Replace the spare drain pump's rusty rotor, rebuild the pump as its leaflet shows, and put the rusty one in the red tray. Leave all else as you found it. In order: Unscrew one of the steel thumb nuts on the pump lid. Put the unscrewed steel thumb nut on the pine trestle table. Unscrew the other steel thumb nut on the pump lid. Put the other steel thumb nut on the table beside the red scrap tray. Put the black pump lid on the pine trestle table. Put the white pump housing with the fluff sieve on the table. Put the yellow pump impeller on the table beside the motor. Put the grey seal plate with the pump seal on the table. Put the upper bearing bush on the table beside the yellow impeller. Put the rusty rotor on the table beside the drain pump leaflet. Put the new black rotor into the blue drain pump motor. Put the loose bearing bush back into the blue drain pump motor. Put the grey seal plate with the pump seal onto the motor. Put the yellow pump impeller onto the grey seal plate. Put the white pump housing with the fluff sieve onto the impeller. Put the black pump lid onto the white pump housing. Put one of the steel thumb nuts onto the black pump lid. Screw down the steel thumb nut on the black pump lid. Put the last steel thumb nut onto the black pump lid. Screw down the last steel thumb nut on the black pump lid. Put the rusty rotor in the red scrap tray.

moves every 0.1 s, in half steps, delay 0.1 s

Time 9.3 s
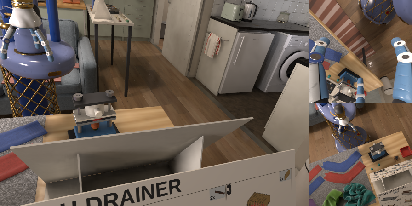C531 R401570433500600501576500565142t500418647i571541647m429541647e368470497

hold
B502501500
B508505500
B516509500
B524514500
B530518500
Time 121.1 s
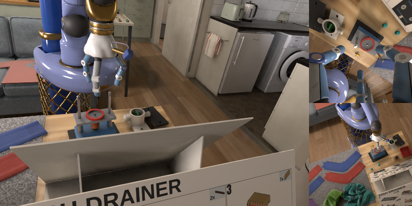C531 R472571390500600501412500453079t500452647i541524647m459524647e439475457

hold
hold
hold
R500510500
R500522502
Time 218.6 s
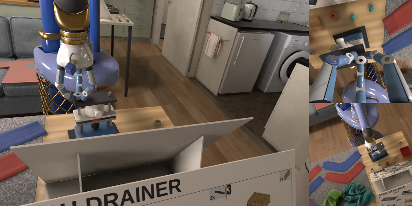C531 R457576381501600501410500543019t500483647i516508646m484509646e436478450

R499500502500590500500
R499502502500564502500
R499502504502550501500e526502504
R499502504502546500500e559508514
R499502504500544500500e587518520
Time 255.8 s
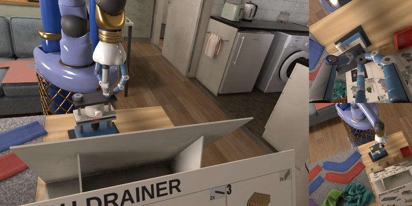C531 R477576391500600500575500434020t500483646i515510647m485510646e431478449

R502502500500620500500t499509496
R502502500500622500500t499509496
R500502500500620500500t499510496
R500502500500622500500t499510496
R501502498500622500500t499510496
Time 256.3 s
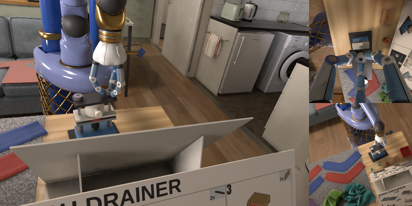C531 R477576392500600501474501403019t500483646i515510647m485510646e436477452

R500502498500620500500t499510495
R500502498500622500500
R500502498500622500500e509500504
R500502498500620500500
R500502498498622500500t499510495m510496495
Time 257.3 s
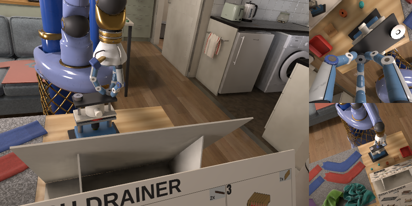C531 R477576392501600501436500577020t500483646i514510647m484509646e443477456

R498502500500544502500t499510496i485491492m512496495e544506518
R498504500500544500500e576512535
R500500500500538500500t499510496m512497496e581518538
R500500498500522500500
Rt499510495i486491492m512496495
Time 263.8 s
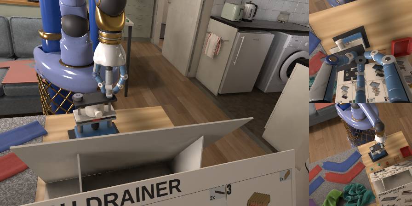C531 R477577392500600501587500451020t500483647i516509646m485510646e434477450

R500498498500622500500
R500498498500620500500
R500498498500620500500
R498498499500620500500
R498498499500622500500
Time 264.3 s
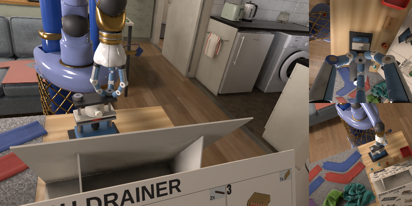C531 R477577392501600501483501401020t500483647i516509646m485510646e439477453

R498498499500622500500
R498498500500620502500t500510495i487497494
R498498500499620502500
R498498500498622500500e506500507
R498498500500620500500
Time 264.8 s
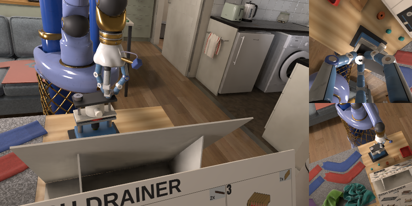C531 R477577391500600501404500472020t500483646i516509646m485510646e442477455

R498498500500622500500
R498498500500622500500
R498498500500620500500
R498498500500598502500
R498498500500568502500
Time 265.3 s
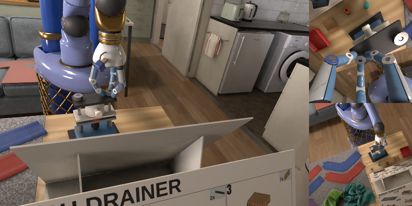C531 R477577391500600501428500570020t500483646i515509646m484509646e445477456

R498498500500550500500
R499500502500546500500e529504516
R499500502500544502500t501511495i489497495e565512531
R500498502500536502500e572516534
R500496500498520500500
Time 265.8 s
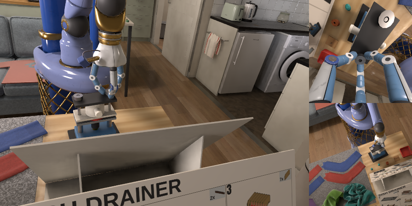C531 R477577391500600501463499593020t500483646i515510646m484509646e456479461

hold
hold
R500498502500498500500t501509496i491497496m511494495e509504504
R500498502500488500500t500504498i496499498m505497498e514506505
R500496502500448500500t500499500i501500500m499500500
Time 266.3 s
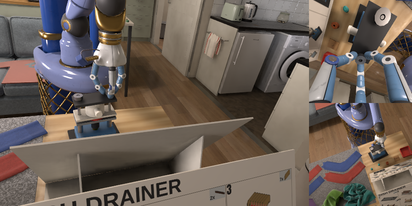C531 R477577391501600501463500593020t500483646i515510646m484510647e459480463

R500494502500404500500t500499500i501501500m499501500
R498492500500382500500t500499500i501501500m499501500
R500492500500380500500t500499500i502501500m498502500
R500492500500380500500t500496500i504502500m497502500
R498492500500380500500t500493499i505502500m495503499
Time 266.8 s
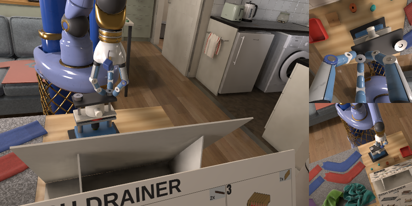C531 R477576391500600501404500529025t500480647i517511646m482511647e454479461

R498494500500380500500t500494500m496502500
R500494500500380500500i503501501
R500496500500380500500t500499500
R500500500500380500500
R500500500500380500500i501500500
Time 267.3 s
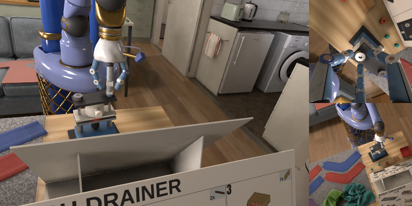C531 R477574391500600501431501427036t500474647i522513647m477513647e448477459

R500500500500382500500
R500500500500382500500
R500500500500380500500
R500500500500380500500
R500500500500382500500
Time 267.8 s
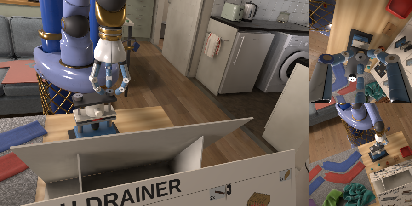C531 R477574392500600500535500406037t500474646i523513647m477513647e444477457

R500500500500382500500
R500498500500380502500
R500498500500378502500
R500500500502380500500
R500500500502380500500
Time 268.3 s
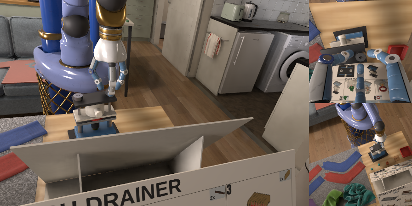C531 R477574392500600501599500489037t500474646i523513647m477513647e441477455

R500500500500380500500
R500504500500380500500
R500506500500378500500t500502500i498499500m501499500
R500506500500380500500t500503499i495497498m504497498
R500506500500382498500t500502500i498499500m501499500
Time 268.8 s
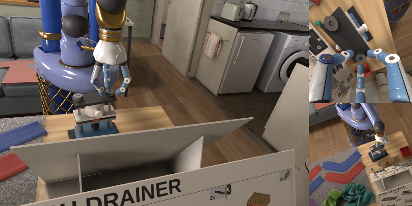C531 R477575391500600501554499584035t500474646i522513647m478513647e438477453

R500508500500380498500t500503499i496498498m504498498
R500508500500384500500t500500501i501501501m499501501
R500504500500408500500
R500502500500434500500i502501501
R499502502500448500500e466506477
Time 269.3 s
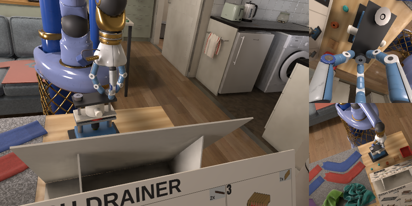C531 R477577391500600501460499592032t500476647i520512647m479512646e435478450

R500504502500448500500e430518451
R498500499500458500500t500505500i496498500m504498500e423526447
R500498498500476498500t500505500
R502500500500490498500t500505500i496497500m501500500e478510485
Rt500501500i495497500m501501499
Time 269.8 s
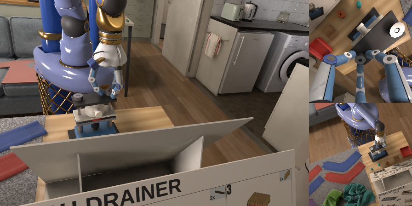C531 R477576391500600500431500572027t500480647i518511647m479511647e422481442

Ri495497500
R498500500t500504498i496498498m507497498
Rt500508497i493496496m511494496
R500500500500518500500t500511495i491495494m512493495e497504495
R500500500500564500500t500508497i493496496m507496497
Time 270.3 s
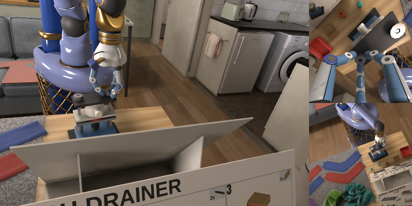C531 R477577391500600500434500575021t500481646i515509646m484510646e420482440

R498498500500604500500
R500498500500620502500t500508497i492496496m507495497
R500498500500620500500t500509496i490495495m508494496
R500498500500622500500t500510495i489494494m509493495
R500498502500620500500t500509496m509492495
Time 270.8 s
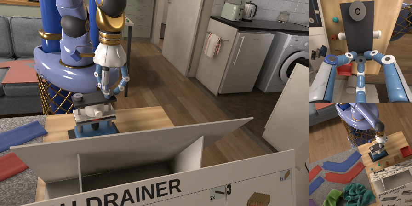C531 R477577391500600501532499595020t500482646i515508646m484510646e426480445

R500498500500620500500
R500498500500620500500m508492495
R500498500500622500500
R500498500500620500500
R500498500500620500500
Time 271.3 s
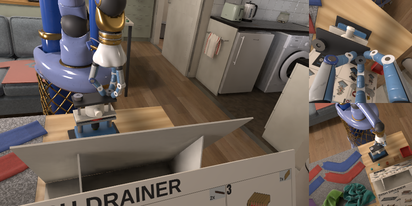C531 R477577392500600501597499524020t500482646i516508646m485510645e431478448

R500498500500620500500
R500498498500620500500
R500498498500620500500
R500498498500620500500i488496494m507491495
R500498500500622500500
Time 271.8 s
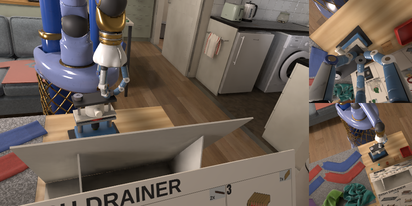C531 R477577392500600501564500423020t500482646i516508646m485510645e436477451

R500498498500622500500
R498498499500620500500
R498498499500620500500
R498498500498620500500
R498498500498622500500i489494495
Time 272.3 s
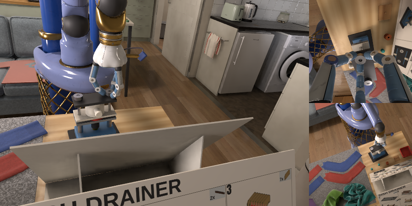C531 R477577392500600501449501414020t500482646i515509646m484508645e440477453

R498498500500620500500e505500505
R498498500500620500500
R498498500500622500500
R498498500500620500500
R498498500500622500500
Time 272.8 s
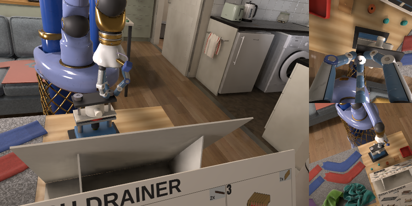C531 R477577391501600501400501507020t500481647i515508646m484508645e443477455

R500498500500622502500
R498500499500610502500m507494497
R498500499500580500500m510498496
R498500500498556500500i490493494m513499495
R498500500500548502500e518502508
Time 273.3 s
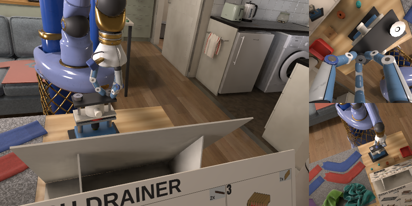C531 R477577391501600501437500578020t500482646i515509647m483505645e446477457

R496502501502544501500e551510523
R496500501500542502500e574516533
R498498500498526500500e554514526
hold
hold
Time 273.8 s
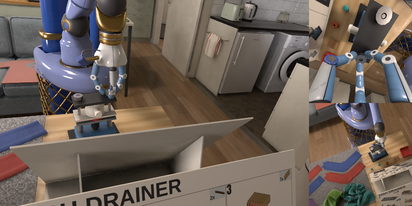C531 R478577391501600501466500594020t500482646i517509646m485507645e458480462

hold
R496498501500498502500t500504498i494496497m506499498
R496498501500488502500t500499500i499500500m500500501e509502504
R496498501500448500500i501501500m499500500
R498496500500408500500t500499500i502501500m499501500
R498494499500390500500t500498500i503501500m499502499
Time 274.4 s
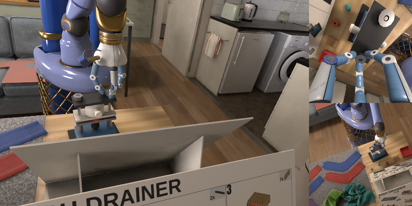C531 R477577391500600501444500583023t500480647i517510647m482506646e457480462

R498492500500386500500t500497500i503501500m499503499
R500492500500386500500t500494500i505503500m496505500
R500492500500386500500m495505501
R500494500500388500500m497504501
R500496500500386500500m499502501
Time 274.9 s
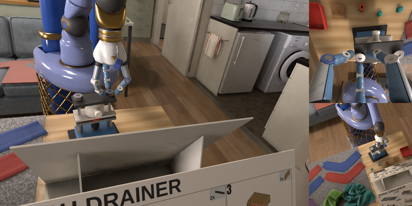C531 R477575391500600501400500493035t500474647i522512647m478512646e451478460

R500498500500386500500
R500500500500386500500
R500500500500386500500
R500498500500386500500
R500498500500386500500
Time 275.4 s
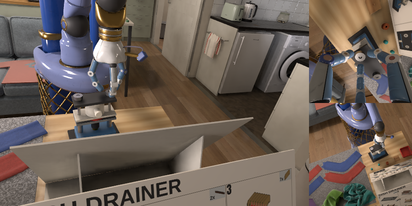C531 R477575391500600500448501415037t500474647i523513647m477513646e447477458

R500500500502386500500
R498500500500386500500
R500500500500386500500
R500500500500386500500
R500500500500386500500
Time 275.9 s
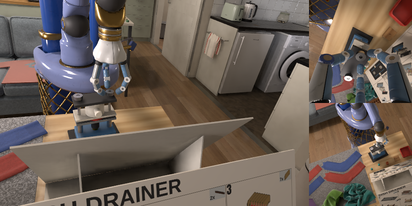C531 R477575391501600500548500412037t500474647i523513647m477513646e443477457

R500500500500386500500
R500500500500388500500
R500500500500386500500
R500500500500386500500
R500502500500386500500
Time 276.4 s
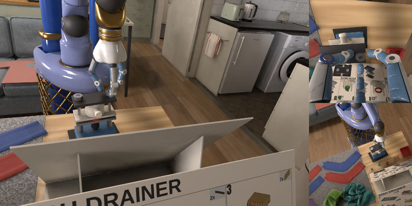C531 R477575391501600501600499509037t500474647i523513647m477513646e440477454

R500506500500386500500t500502500i498499500m501499500
R500508500500386500500t500503499i495498498m504498499
R500506500500386500500t500501500i498500500m501499500
R500506500500386500500t500503499i495498499m504498499
R500506500498386500500t500499501i501501501m499500501
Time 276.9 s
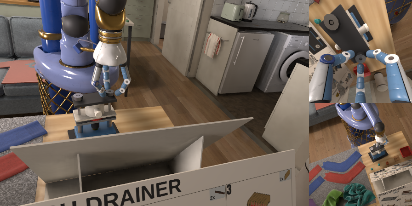C531 R477576391500600501551499586031t500476646i520512646m480512646e437477452

R500504502500386500500
R499502502500394500500t500501501i499499501m501500501
R500500500500432498500t500505500i496497500m504498500
R500500500500472498500t500506500
R500500500500494500500t500506500i495497500m505497500
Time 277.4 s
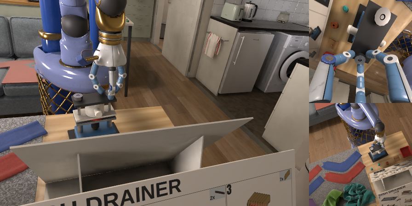C531 R477577391501600501460500592026t500479647i518510647m481511647e434478450

Rt500501500i496498500m504498500
Ri498499500m501500500
Rt500506497i495497497m505497497
R500502500500508500500t500511495i490494494m510494494
R500502500500548500500t500514494i487492492m514492492
R500500500500590500500t500512495
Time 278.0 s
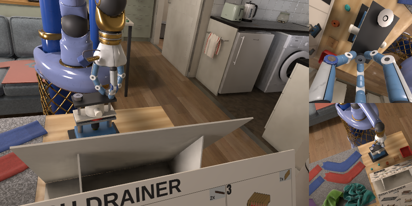C531 R477577391500600501465500594020t500481646i515508646m484509646e434478450

R500500500500612500500
R500500500500616500500i487494493m512491493
R498500500500616500500i486494493
R500500500502616500500
R500500500502618500500
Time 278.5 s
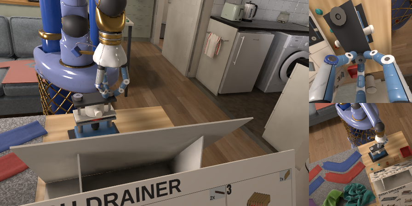C531 R477577391500600500562499578020t500482646i515508646m485510646e438477452

R500500500500616500500
R500500500500616500500
R500500500500616500500
R500500498500614500500
R500500500500616500500
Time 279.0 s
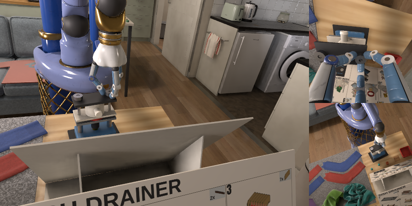C531 R477577392500600501600500493020t500482646i515508646m485510646e441477454

R500500498500614500500i486495493m511490493
R500500498500614500500
R498500499500616500500
R498500499500618500500
R498500500500616500500
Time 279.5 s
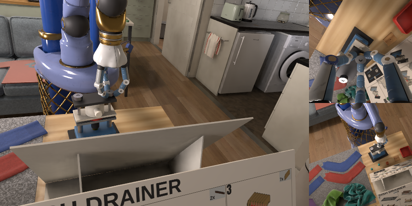C531 R477577392500600501542501409020t500482646i516509646m485509646e445477456

R498500500500616500500
R498500499500616500500
R498500499500616500500
R498500500498616500500
R498498500498616500500
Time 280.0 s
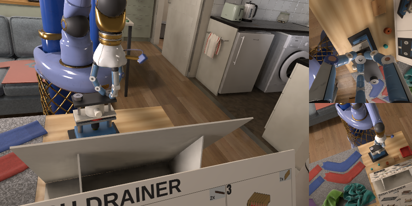C531 R477577391501600501432501426020t500482647i515508646m485509646e449478458

R498498500500614500500
R498500500500616500500e525506510
R498498500500618502500
R498498500500614502500
R498500500500606500500
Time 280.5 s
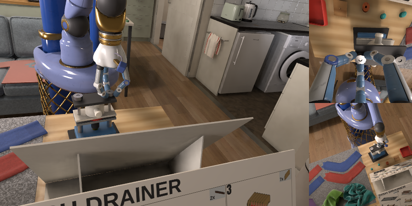C531 R477578391500600501401500514020t500482647i515508646m484509646e454479460

R498500500500598500500
R498500500500586500500
R498500500500574502500t500510496i487496494m510491495
R498498500500562502500t500509496i488497494m508491495
R500498500500550500500t500508497i489499496m507491496e520508507
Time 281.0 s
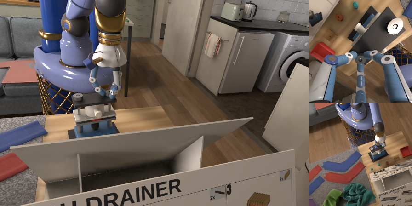C531 R477578391501600501445500583020t500482646i515507646m485510646e458480462

R500500502500528500500
R500498502500510500500
Rt500509496i488498494m509490494
R500500500t500510496i486498494m510489494
Rt500508496i489498495m508491495
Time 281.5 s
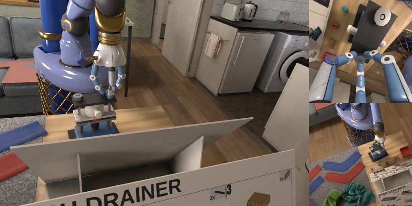C531 R477578391501600501466500594020t500482647i515508646m484510646e461481463

R500498500t500503499i496499499m503497499
Rt500499500i501500500m499500500e509504504
Rt500498500i501501500m499501500
Rt500498500i502501500m498501500
Rt500498500i502502500m498501500
Rt500496500i504503500m496502500
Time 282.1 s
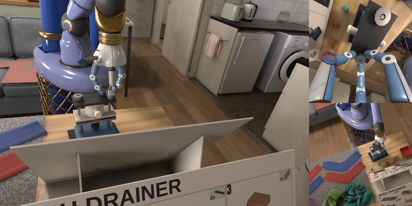C531 R477577391501600501466500594024t500480647i517508646m482511647e462482464

Ri504503500m497501500
Ri503503500
hold
hold
R500498500
R500492500e505502505
